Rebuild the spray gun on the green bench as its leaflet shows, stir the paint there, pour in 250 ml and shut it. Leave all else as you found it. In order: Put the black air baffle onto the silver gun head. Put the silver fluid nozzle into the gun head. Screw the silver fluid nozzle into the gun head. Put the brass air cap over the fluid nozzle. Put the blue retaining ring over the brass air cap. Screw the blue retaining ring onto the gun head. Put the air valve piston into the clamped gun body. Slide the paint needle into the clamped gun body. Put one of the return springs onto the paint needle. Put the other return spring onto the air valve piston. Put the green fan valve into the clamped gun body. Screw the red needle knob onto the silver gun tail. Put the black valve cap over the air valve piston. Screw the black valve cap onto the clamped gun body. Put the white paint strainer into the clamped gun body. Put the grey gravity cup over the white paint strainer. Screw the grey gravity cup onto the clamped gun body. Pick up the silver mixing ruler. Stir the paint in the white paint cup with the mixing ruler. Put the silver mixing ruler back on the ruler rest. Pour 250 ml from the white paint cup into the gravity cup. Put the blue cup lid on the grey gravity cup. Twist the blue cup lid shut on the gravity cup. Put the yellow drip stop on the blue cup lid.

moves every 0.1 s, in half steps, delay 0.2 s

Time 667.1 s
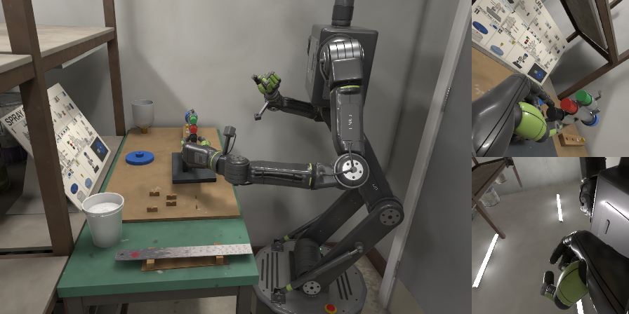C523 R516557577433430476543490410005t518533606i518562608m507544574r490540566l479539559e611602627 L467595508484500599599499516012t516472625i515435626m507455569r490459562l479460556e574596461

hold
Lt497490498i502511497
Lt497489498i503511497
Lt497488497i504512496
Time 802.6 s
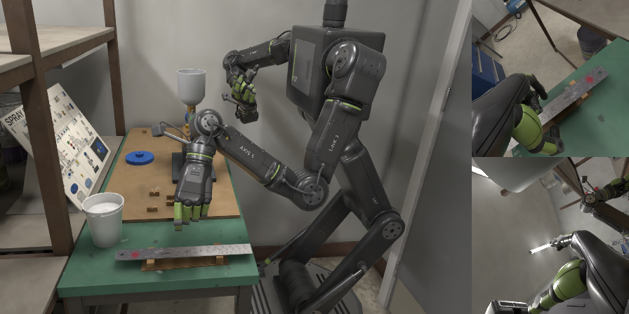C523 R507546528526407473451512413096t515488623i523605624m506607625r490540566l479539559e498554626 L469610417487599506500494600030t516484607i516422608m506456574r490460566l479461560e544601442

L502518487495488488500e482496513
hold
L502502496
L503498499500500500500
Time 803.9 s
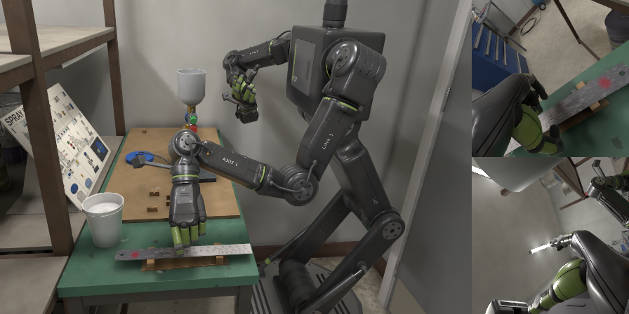C523 R507546529526407473451512413096t515488623i523605624m506607625r490540566l479539559e498554626 L470622410500600500487500599030t516484607i516422608m506456574r490460566l479461560e539599446

L502518501
hold
L503502499
L503498499
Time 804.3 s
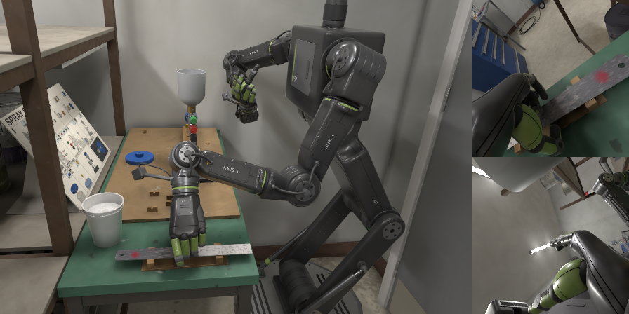C523 R507546529526407473451512413096t515488623i523605624m506607625r490540566l479539559e498554626 L470628410500600500487500599030t516484607i516422608m506456574r490460566l479461560e540600447

hold
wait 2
L503496499
L504494500
L504496500
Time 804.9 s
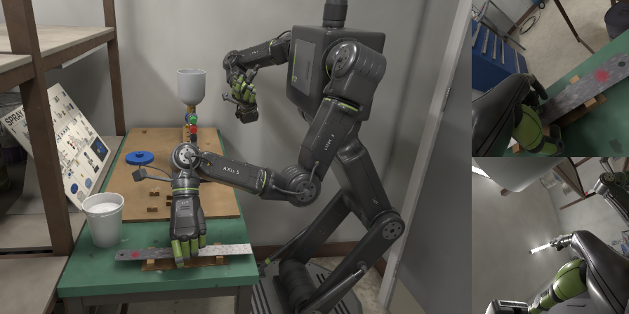C523 R507546529526407473451512413096t515488623i523605624m506607625r490540566l479539559e498554626 L470629410500600500487500599030t516484607i516422608m506456574r490460566l479461560e540600447

hold
hold
Lt500495500i500504500
hold
Li500505500
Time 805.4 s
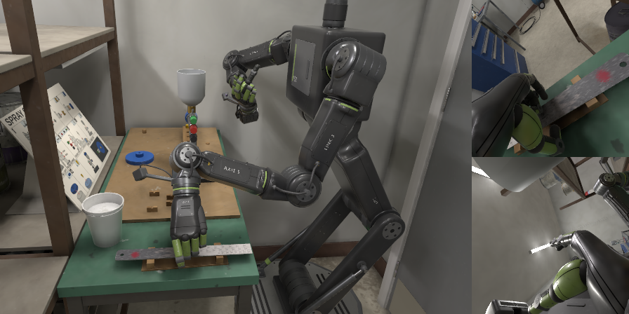C523 R507546529526407473451512413096t515488623i523605624m506607625r490540566l479539559e498554626 L470628410500600500487500599030t516484607i516422608m506456574r490460566l479461560e540601447

Lt501497500i501505500
Li501505500
Li501505500
Li500501500
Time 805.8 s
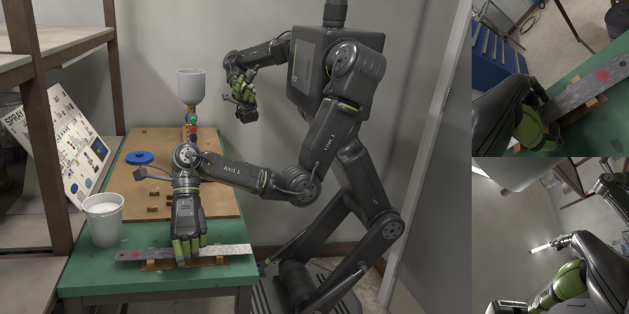C523 R507546529526407473451512413096t515488623i523605624m506607625r490540566l479539559e498554626 L470628410500600500487500599021t516479607i517429608m506456574r490460566l479461560e540601447

Lt500499499i500503499m500500499r500500499l500500499
Lt500495498i501507497m500500497r500500497l501500497
Lt500491497i501510495
Lm500500497r500500497l501499497
Lt501489497i502511496m500500497r500500497l501500497
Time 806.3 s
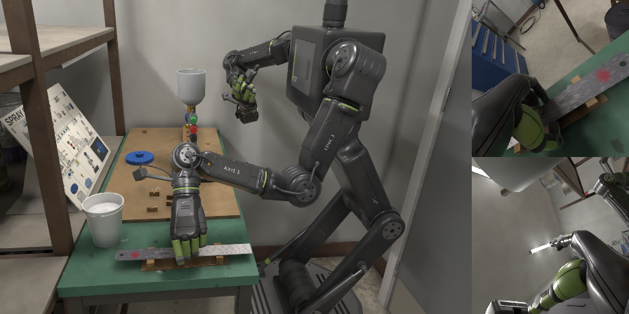C523 R507546529526407473451512413096t515488623i523605624m506607625r490540566l479539559e498554626 L470628410500600500487500599018t517478606i517432607m506456572r490460564l479461558e540601447

Lm500500497l501500498
L503500499m500500497r500500497l500500498
Lm500500497l500500498
Lm500500497r500499497l500500498
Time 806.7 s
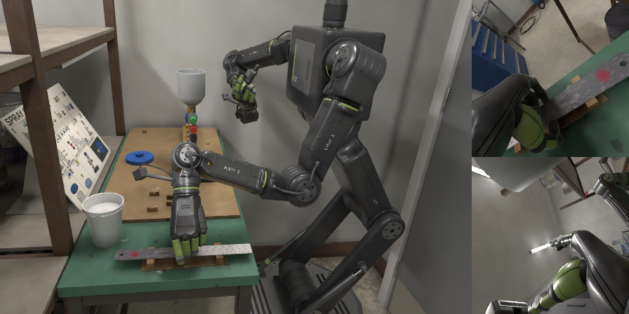C523 R507546529526407473451512413096t515488623i523605624m506607625r490540566l479539559e498554626 L470628410500600500487500599017t517476606i517432607m506456569r490460561l479461555e540601447

hold
Lm500500497r500499498l500499498
hold
L503494499
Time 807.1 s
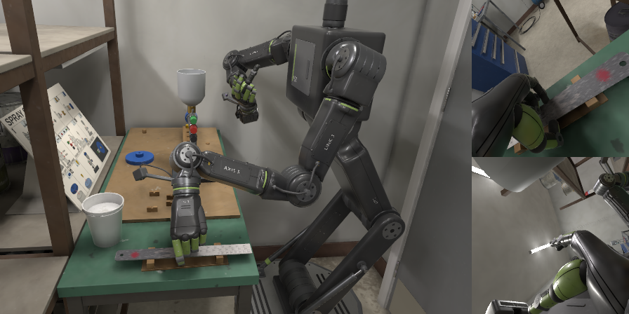C523 R507546529526407473451512413096t515488623i523605624m506607625r490540566l479539559e498554626 L470628410500600500487500599017t517476606i517432607m506456565r490460558l479461553e540601447

L503474499m500499499r500499499l500499499
L500452500500502504500
L497438501503508517500
L496430504505516531500r499498499l500499500
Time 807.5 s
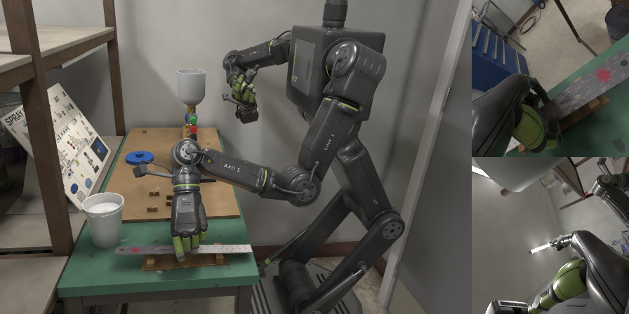C523 R507546529526407473451512413096t515488623i523605624m506607625r490540566l479539559e498554626 L470625410500600500487500599016t517475607i518434607m506455563r490459557l478459551e540600446

L490426511507522544500t501489496i502510497e532510494
L481422515509524554500e539508479
L474422516510524556500t501489496i502510497e538506477
L467426517513526555500t500493498i500506499e529506490
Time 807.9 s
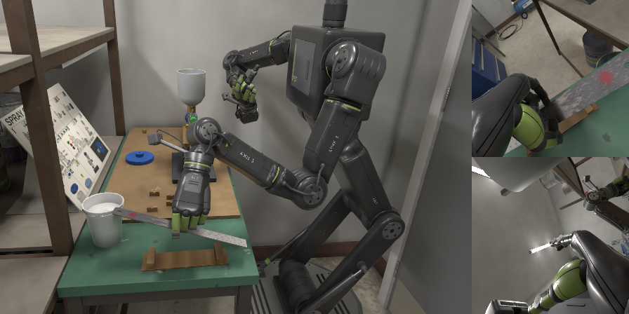C523 R507546529526407473451512413096t515488623i523605624m506607625r490540566l479539559e498554626 L467610412475597506501494600009t517471606i519439605m506455563r490457556l478458551e544602445

L462424519515526554500t499506503i498496504m500501503r500501502l501501502e519506503
L471442514513518542500t499503504i499500505m500501512r500503510l501503509
L488474505t500501503m500501511
L499494502502502505500i500504501r500501507
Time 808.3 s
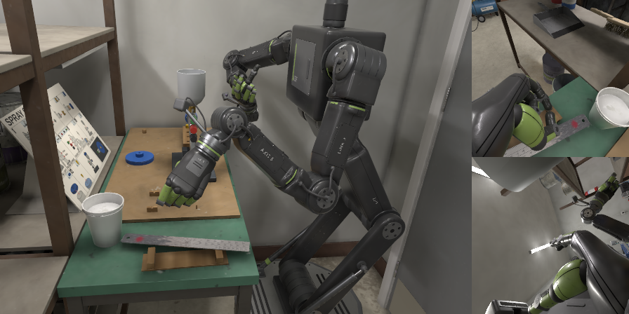C523 R507546529526407473451512413096t515488623i523605624m506607625r490540566l479539559e498554626 L459593417442578522523490597001t518466605i519444606m506456565r490458557l478459552e550603443

Lt500496500i500504500
Lt500496500
L504502500498500495500t500509500i499486499
L505508503495498487500t499520501i497476499
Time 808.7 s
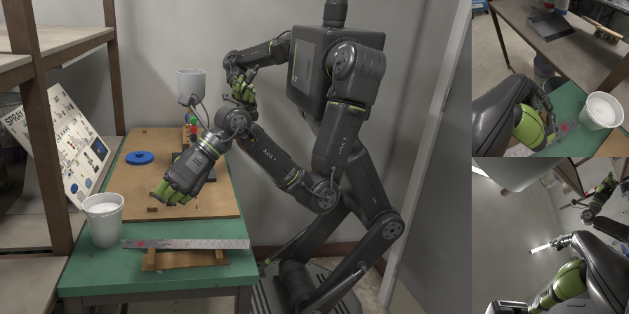C523 R507546529526407473451512413096t515488623i523605624m506607625r490540566l479539559e498554626 L458591417439575524525489596000t518464607i519448609m506457574r490460566l479461560e551603443

L509518504492496476500t498519501i497477499
L512532508490496466500t498512502
L516542508488496461500t498504500
L518548509486494455500t499502499
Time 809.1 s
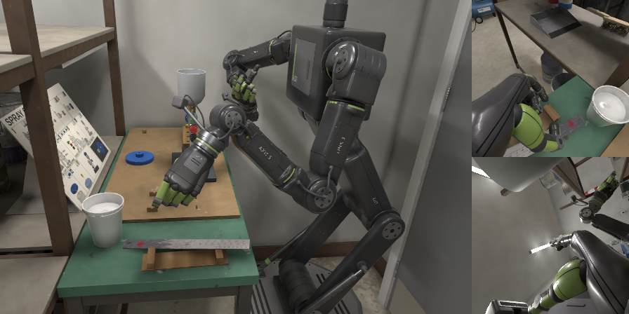C523 R507546529526407473451512413096t515488623i523605624m506607625r490540566l479539559e498554626 L459594418446582521523490597023t517480608i516427608m506456574r490460566l479461560e549602442

L520550510485494454500
L518552509486494455500t501500499
L517550511487494458500t501500500
L513542509490496462500
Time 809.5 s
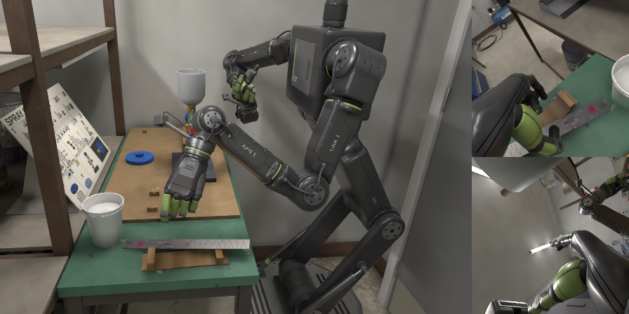C523 R507546529526407473451512413096t515488623i523605624m506607625r490540566l479539559e498554626 L464607419477597509515494599030t515484607i516422607m506456574r490460566l479461560e544600441

L511532505491496469500
L509522504492498476500
L506512505495498484500
hold
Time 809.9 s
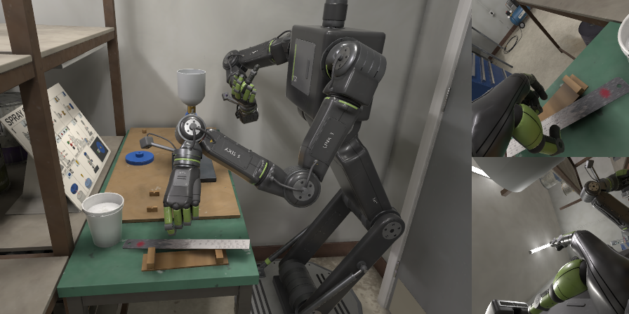C523 R507546529526407473451512413096t515488623i523605624m506607625r490540566l479539559e498554626 L467615420501600502510498599029t516484607i516422607m506456574r490460566l479461560e539598442

L502498501501500498500
hold
hold
L504512496
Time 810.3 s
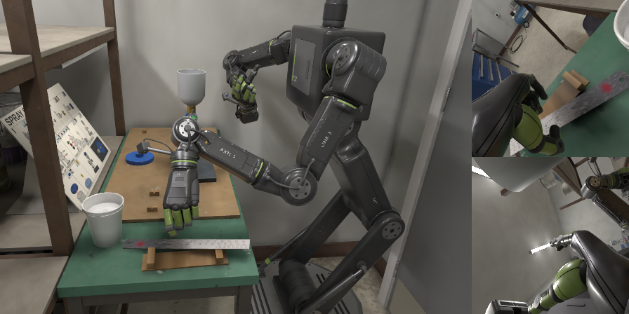C523 R507546529526407473451512413096t515488623i523605624m506607625r490540566l479539559e498554626 L468617421509600500509500600029t516484607i516422607m506456574r490460566l479461560e537598442

L507526495
L509534495498498499500
L509538495
L507534499499500502500
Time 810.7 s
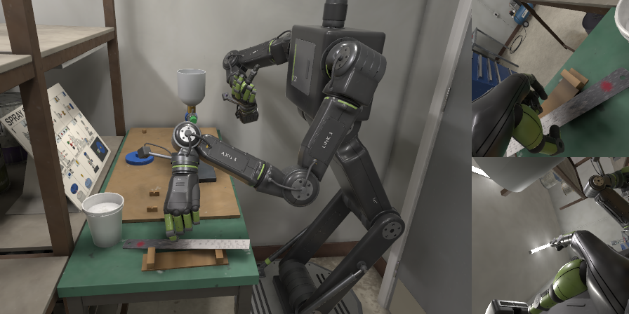C523 R507546529526407473451512413096t515488623i523605624m506607625r490540566l479539559e498554626 L468621420509600500509500600029t516484607i516422607m506456574r490460566l479461560e538598442

L507528499
L504520500
L503514499
L503508499
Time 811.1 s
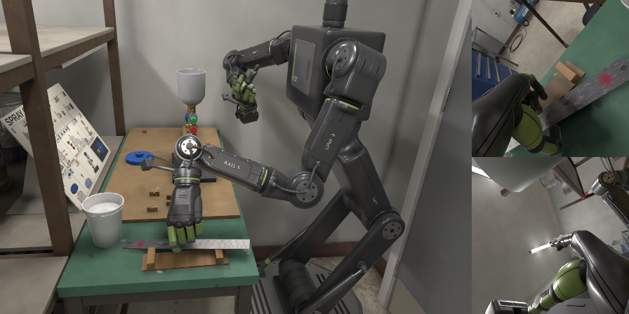C523 R507546529526407473451512413096t515488623i523605624m506607625r490540566l479539559e498554626 L469628419509600499509500600029t516484607i516422607m506456574r490460566l479461560e542600444

hold
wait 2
L502496501t500496499i500505500
L501496503
Lt501494499i501505500
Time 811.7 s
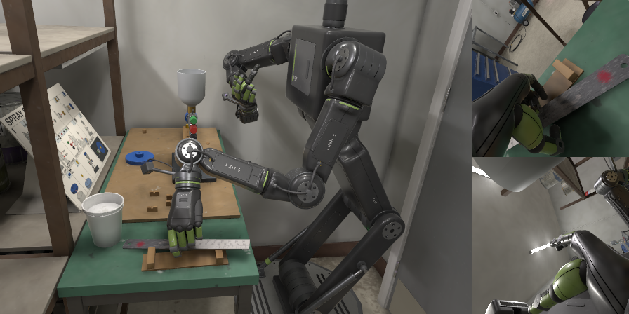C523 R507546529526407473451512413096t515488623i523605624m506607625r490540566l479539559e498554626 L469630419508600499509500600029t516484607i516422607m506456574r490460566l479461560e542600444

Li501505500
Li501505500
Li500505500
Lt500499500i500505500
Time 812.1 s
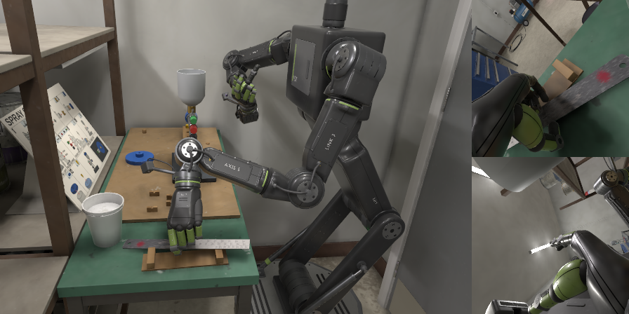C523 R507546529526407473451512413096t515488623i523605624m506607625r490540566l479539559e498554626 L469629420508600499509500600021t517478606i517429607m506456574r490460566l479461560e542600444

Li500501500
Lt500497499i501503498m500500498r500500498l500500498
Lt500496499i501505498m500500497r500500497
Lt500496499m500500497l501500497
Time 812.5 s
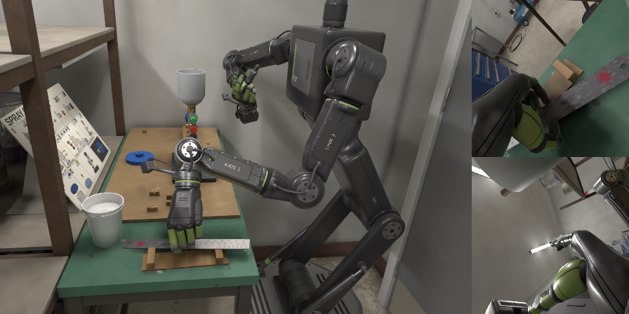C523 R507546529526407473451512413096t515488623i523605624m506607625r490540566l479539559e498554626 L469629420508600499509500600018t517477606i517432608m506456574r490460566l479461560e542600444

Lm500500498r500499498l501499498
Lt500498499i500503499r500500499l500500499
Lt500500499i500500499m500500501r500500501l499500501
Lt500503500i500498500
Lt500505500i500496500
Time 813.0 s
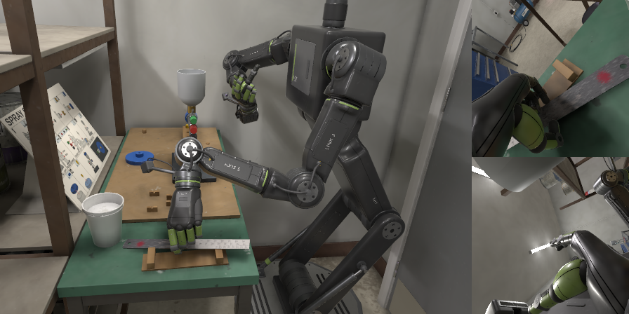C523 R507546529526407473451512413096t515488623i523605624m506607625r490540566l479539559e498554626 L469629420508600499509500600017t517476607i517432608m506456571r490459563l478461557e542600444

Li500496500
Li499496500m500500501r500500501l501500501
Lm500500502
Lt499500500r500500502l501500501
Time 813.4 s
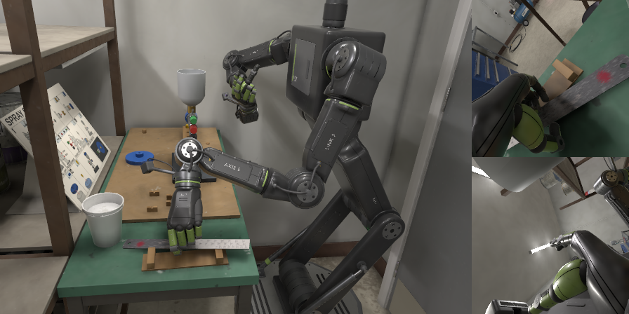C523 R507546529526407473451512413096t515488623i523605624m506607625r490540566l479539559e498554626 L469629420509600499509500600024t517481606i517427607m506456572r490460564l478461558e542600444

hold
L503502499m500500501
L503504499l500500501
hold
hold
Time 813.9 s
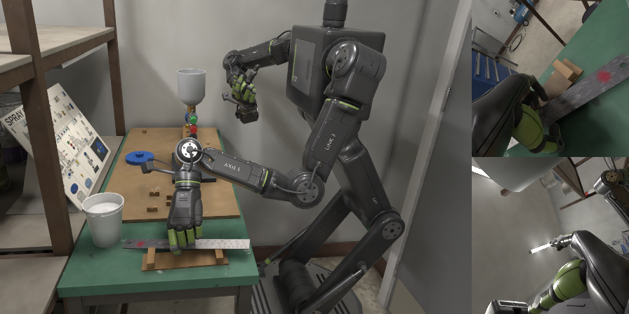C523 R507546529526407473451512413096t515488623i523605624m506607625r490540566l479539559e498554626 L469630420508600499509500600025t516481606i516426607m506456574r490460566l479461559e542601444

hold
Lt501495500i501505500
L501496503
Li501505500
Li499500500
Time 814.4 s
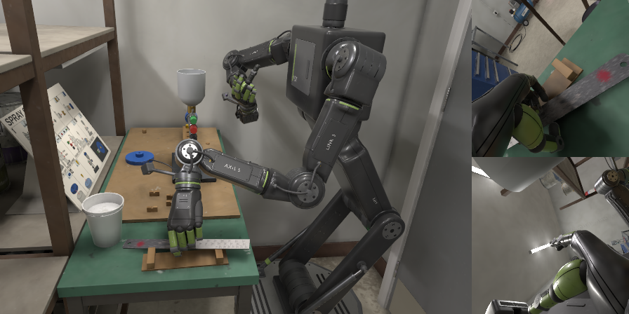C523 R507546529526407473451512413096t515488623i523605624m506607625r490540566l479539559e498554626 L469630420508600499509500600024t516480606i517427607m506456574r490460566l478461560e543601444

L501498498t499500499i500503499m500500499r500500499l501500499
Lt500496498i501507497m500500497r500500497l501500497
Lt501492497i502511496
Lm500500497r500500497l501500497
Lt501489497i502510497m500500497r500500497l501500498
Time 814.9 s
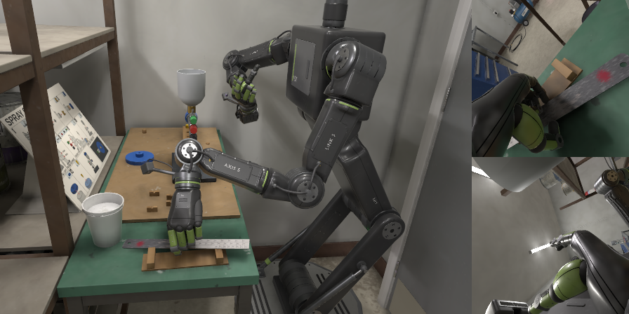C523 R507546529526407473451512413096t515488623i523605624m506607625r490540566l479539559e498554626 L469630420508600499509500600018t516477606i517431607m506456573r490460565l479461559e542601444

L502498501m500500497l500500498
L502496501m500500497r500500497l500500498
L503494499m500500497l500500498
L503490499m500500497r500499497l500499498
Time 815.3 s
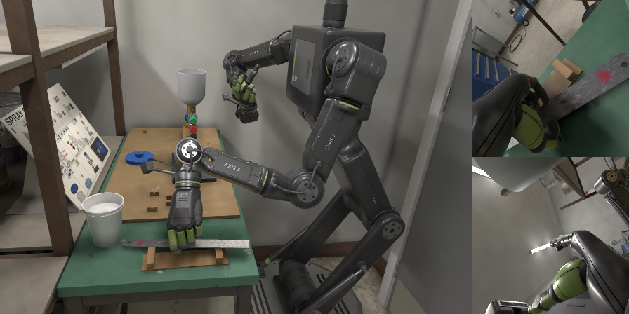C523 R507546529526407473451512413096t515488623i523605624m506607625r490540566l479539559e498554626 L469629420508600499509500600017t517476607i518433607m506456569r490460561l479461555e542600444

L503486499
L500482500t501491496i501509497m500500497r500499498l500499498
L500478500t500494497i500506499m500499498r500499499l500499499
L500478500t500498498i500503500m500499500r500499500l500499500
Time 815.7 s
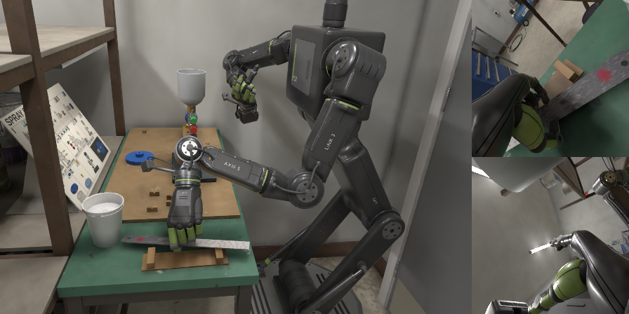C523 R507546529526407473451512413096t515488623i523605624m506607625r490540566l479539559e498554626 L469628420509600499509500600016t517476607i518433607m506456565r490459558l479460553e542600444

L503486499m500500503r500500502l500500502
hold
Lm500501503r500500503l501501502
Lm500500503l501501502
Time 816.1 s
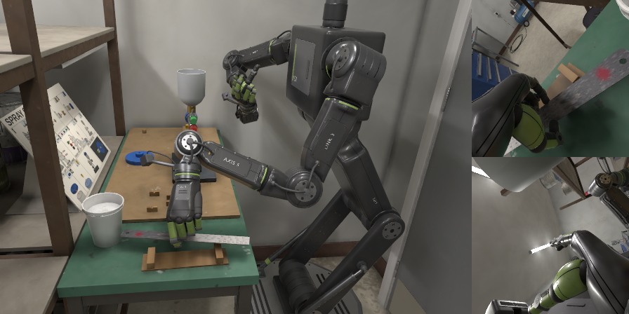C523 R507546529526407473451512413096t515488623i523605624m506607625r490540566l479539559e498554626 L469625420508600499509500600017t517476607i517433608m506455564r490458558l478459552e541600444

L503494499
L509478500
L516458499
L525438499e491508540
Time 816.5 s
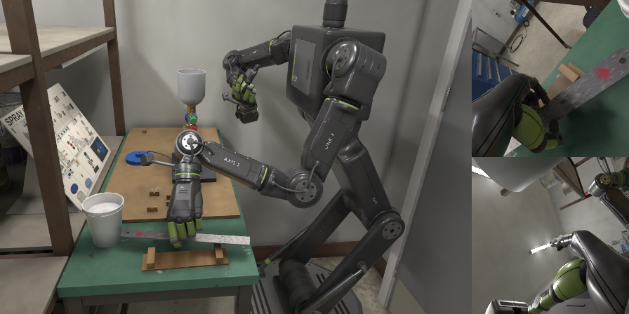C523 R507546529526407473451512413096t515488623i523605624m506607625r490540566l479539559e498554626 L470624420509600499509500600016t518476607i517432608m506456569r490458561l479460555e541600444

L530426499501502503500e486512582
L523436503506508514500e499512566
L507450504509516527500e515510528
L492458503510522534500
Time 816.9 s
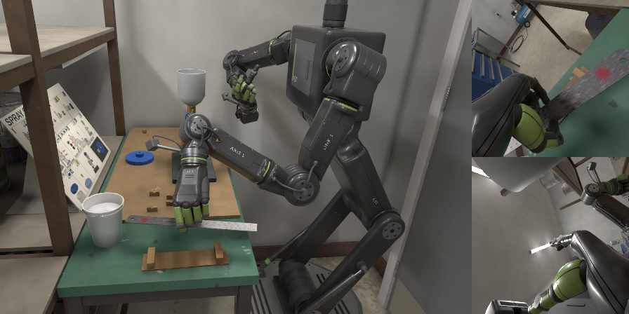C523 R507546528526407473451512413096t515488623i523605624m506607625r490540566l479539559e498554626 L474612419507600499509500600016t518476607i517433608m506456569r490458561l479460555e540601451

L479460503512524539500t500495498i501507498m500500499
L469460505514522540500e513506497
L464456505514522540500t500494498i501508498m500500498r500500499l500499499e512502475
L461452503514520540500e516498454
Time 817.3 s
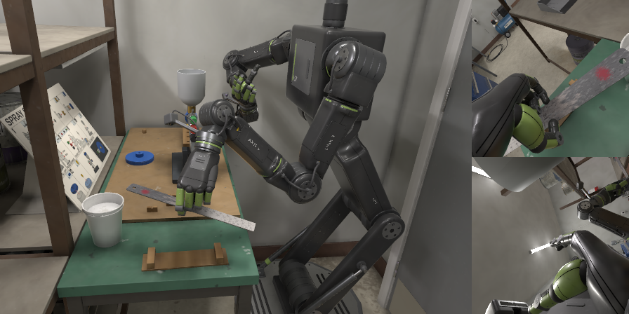C523 R507546529526407473451512413096t515488623i523605624m506607625r490540566l479539559e498554626 L472602421484598507525497597016t518475607i517433608m506456569r490458561l479460555e543603455

L456452503514520540500t500492497i501508497m500500498r500500498l500499498e518496446
L453450501515520541500t500491496i501509496e516492445
L450448502516522539500t501490496i502509496m500500498r499499498e511490450
L445446502518522540500t500492498i501507498l500500499e498490468
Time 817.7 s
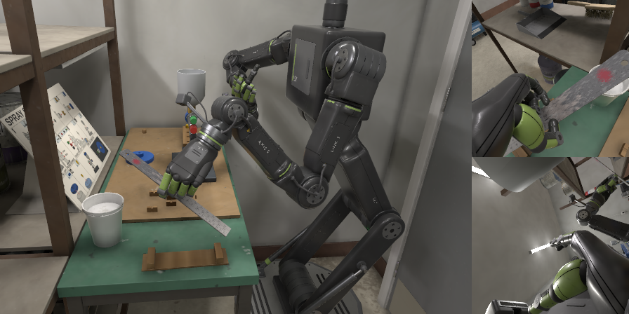C523 R507546529526407473451512413096t515488623i523605624m506607625r490540566l479539559e498554626 L463594423462590519539497592014t518475607i518435608m506456567r490458560l479459554e546603447

L444444501521520539500t501494499i501505499m500499498r500499498l500500499e486492488
L442442500522518537500t499502503i499500504m500500509r500502508l500502507
L462460499514512525500t500501503i500501504m500501510
Lt500500502i500501503
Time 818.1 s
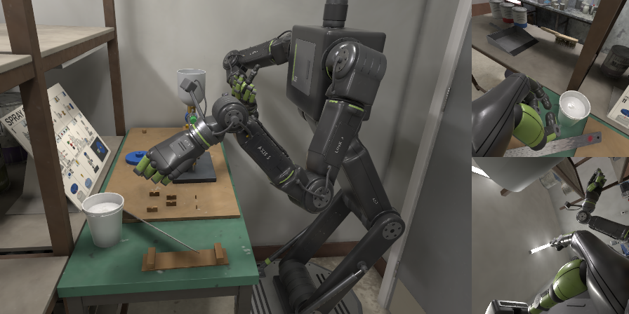C523 R507546528526407473451512413096t515488623i523605624m506607625r490540566l479539559e498554626 L451582424443573538554499584000t518464603i519445604m506456565r490458558l478459553e545600440

Lt500497501i501504501
L504498500500500500500t500501500i500499500
L504502502496500494500t499514500i498482499l501500500
L506510505489500486500t497520501i496475499
